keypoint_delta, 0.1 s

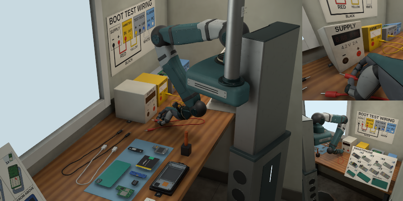R -5 918 1602, -78 62 -10, -13 -1 99, 0, tips 18 34 106, 19 56 107, 6 44 67. Base. Camera 1755, -2 45 89, 100 4 0

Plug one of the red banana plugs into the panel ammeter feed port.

R504464521505505499507508508t501509497i501492496m500501497 B500500500
